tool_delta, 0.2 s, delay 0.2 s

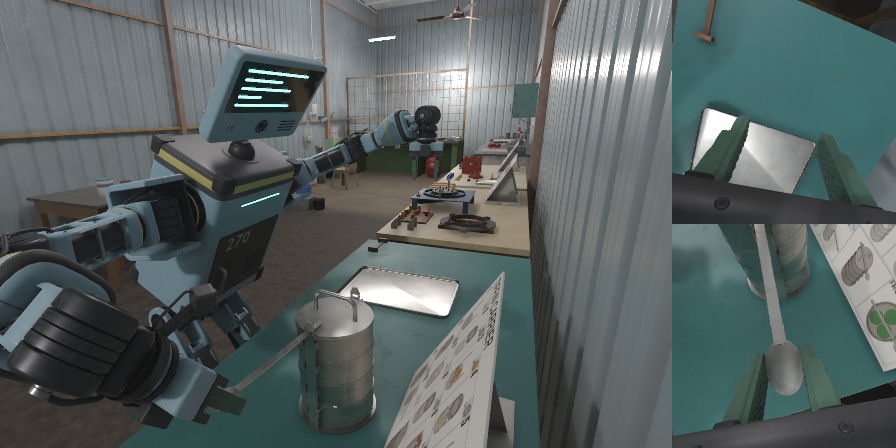R -150 335 382, 35 77 53, 84 0 -55, 30. L 310 215 1302, 0 100 0, 95 0 -32, 62. Base. Camera 534, -1 28 96, 100 3 0

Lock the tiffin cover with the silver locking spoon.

R554499545500500500491 L500500500
